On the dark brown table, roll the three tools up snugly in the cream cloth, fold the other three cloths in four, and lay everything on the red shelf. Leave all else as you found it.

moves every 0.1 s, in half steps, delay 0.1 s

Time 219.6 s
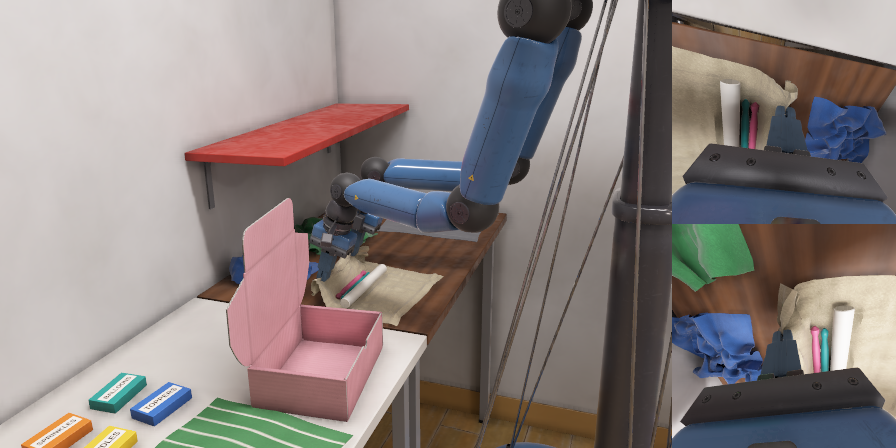C518 R505645641472595513586531460002e601586623 L487645600472595513414469540002e563586539

hold
L500498500
hold
hold
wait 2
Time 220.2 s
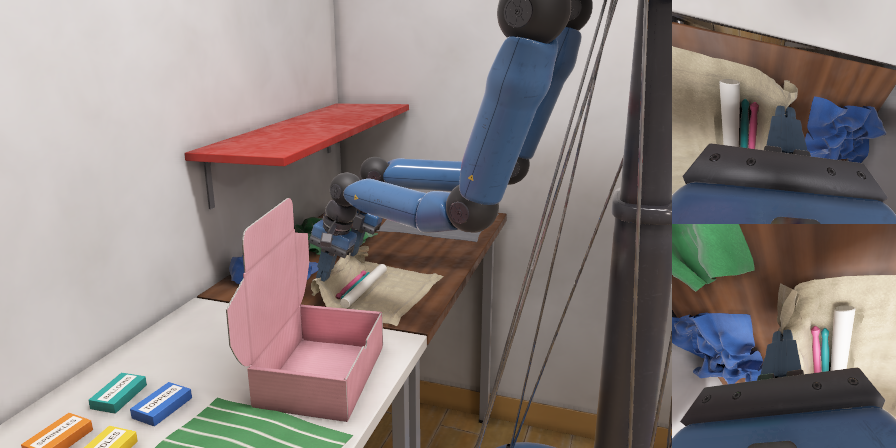C518 R505645641472595513586531460002e601585623 L487645600472595513414469540002e563586539

R504498498 L504498498
R508496498501500502500 L507498497501500502500
R514494496502500504500 L510496493
R519494493502500504500 L515494491502500504500
R523494492502500504500 L521492488503500505500
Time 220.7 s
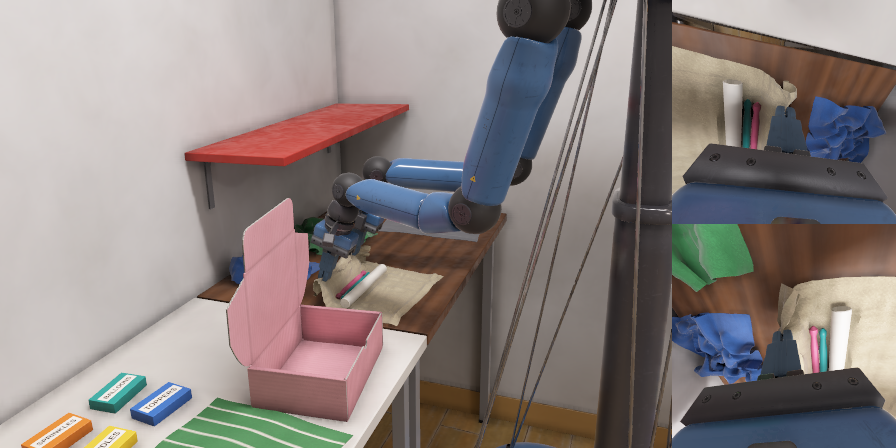C518 R507644641471595513586532460002e603586623 L488644600471595513414468540002e564586538

R526496490502500504500 L523494487503500505500
R526496490503500505500 L523496487503500505500
R526498490503500507500 L523500487503500505500
R526502490505500506500 L525502486503500507500
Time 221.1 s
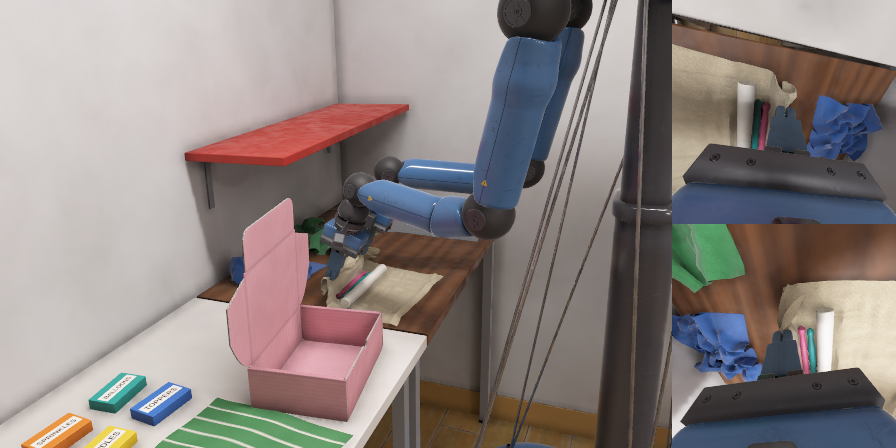C518 R512643639467593514585536461002e610588621 L493643597467593515415464540002e570588533

R524504489505500506500 L525504488504498509500
R524504489504500509500 L525506488504498509500
R524506491504500509500 L523506487503500507500
R524508489504500509500 L524508489504500509500
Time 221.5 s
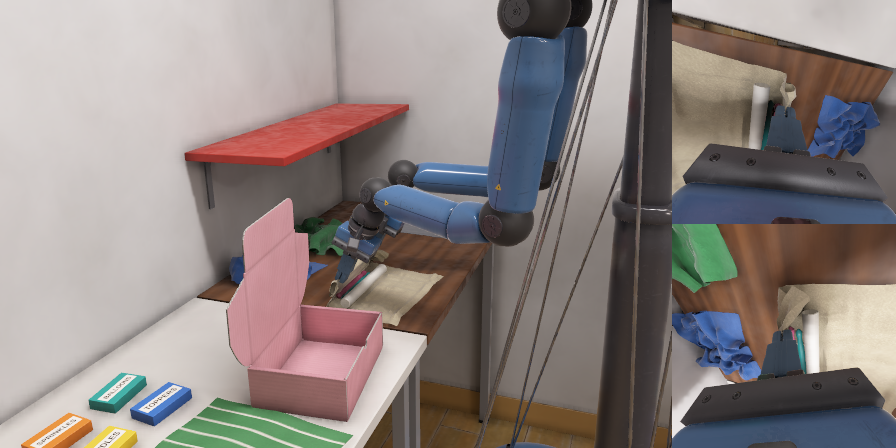C518 R518644636461590518582543462002e622589620 L499644594461590518418457538002e578589526

R524510489504500509500 L524510489505500511500
R524512489505500511500 L521510488505500511500
R522514490505500511500 L521512488504500509500
R521512493504500509500 L520512491504500509500
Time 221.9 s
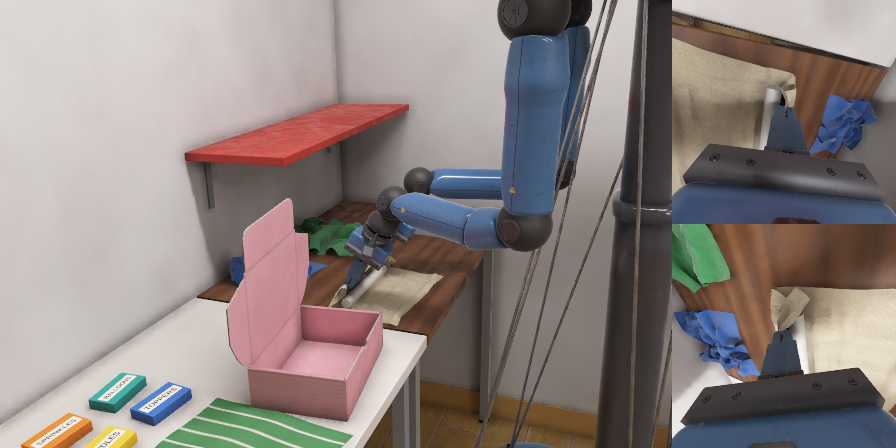C518 R522646634455587520579549464002e628590619 L503646592455587521421451536002e583590521

R519512493504500509500 L518512492504500509500
R516512492504500509500 L516512492504500509500
R516512492503500507500 L515512493502500508500
R515512495503500505500 L515512493503500507500
